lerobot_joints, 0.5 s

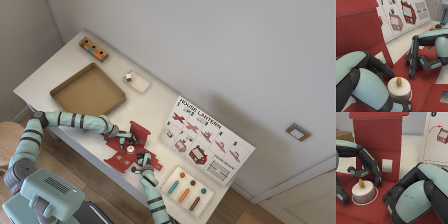R joints 56 41 -51 103 56 -44 89, 539 21 11, -11 74 -66, 99 15 0, 0, tips 18 37 68, 14 41 105, 5 36 63. L joints 60 57 -55 100 102 -38 41, 537 72 17, -28 -65 -71, -92 39 0, 31, tips 13 -9 105, 13 -69 105, 5 -37 62. Torso joints 161. Base. Camera 233 -330 1549, 35 24 -91, 68 -73 7
{"right_j1.pos": 55.9, "right_j2.pos": 40.8, "right_j3.pos": -51.5, "right_j4.pos": 103.4, "right_j5.pos": 55.9, "right_j6.pos": -44.4, "right_j7.pos": 89.0, "right_grip.pos": 0, "right_thumb_x.pos": 18.0, "right_thumb_y.pos": 37.1, "right_thumb_z.pos": 67.8, "right_index_x.pos": 14.3, "right_index_y.pos": 40.5, "right_index_z.pos": 104.7, "right_middle_x.pos": 4.9, "right_middle_y.pos": 36.2, "right_middle_z.pos": 62.8, "left_j1.pos": 59.8, "left_j2.pos": 57.1, "left_j3.pos": -54.9, "left_j4.pos": 99.6, "left_j5.pos": 101.7, "left_j6.pos": -38.2, "left_j7.pos": 41.0, "left_grip.pos": 38, "left_thumb_x.pos": 13.0, "left_thumb_y.pos": -9.4, "left_thumb_z.pos": 104.6, "left_index_x.pos": 12.5, "left_index_y.pos": -68.7, "left_index_z.pos": 105.4, "left_middle_x.pos": 5.1, "left_middle_y.pos": -36.6, "left_middle_z.pos": 62.1, "t1.pos": 161.2, "forward.pos": 0.0, "left.pos": 0.0, "turn_left.pos": 0.0}

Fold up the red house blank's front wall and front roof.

{"right_j1.pos": 55.8, "right_j2.pos": 40.5, "right_j3.pos": -51.9, "right_j4.pos": 102.6, "right_j5.pos": 55.8, "right_j6.pos": -44.4, "right_j7.pos": 88.7, "right_grip.pos": 0, "right_thumb_x.pos": 18.0, "right_thumb_y.pos": 37.3, "right_thumb_z.pos": 67.8, "right_index_x.pos": 9.3, "right_index_y.pos": 53.7, "right_index_z.pos": 106.8, "right_middle_x.pos": 4.9, "right_middle_y.pos": 36.2, "right_middle_z.pos": 62.7, "left_j1.pos": 67.0, "left_j2.pos": 64.5, "left_j3.pos": -57.3, "left_j4.pos": 111.2, "left_j5.pos": 86.2, "left_j6.pos": -43.0, "left_j7.pos": 68.5, "left_grip.pos": 39, "left_thumb_x.pos": 12.8, "left_thumb_y.pos": -9.3, "left_thumb_z.pos": 104.6, "left_index_x.pos": 12.4, "left_index_y.pos": -68.8, "left_index_z.pos": 105.4, "left_middle_x.pos": 5.1, "left_middle_y.pos": -36.6, "left_middle_z.pos": 62.3, "t1.pos": 160.7, "forward.pos": -0.1, "left.pos": -0.2, "turn_left.pos": 0.0}
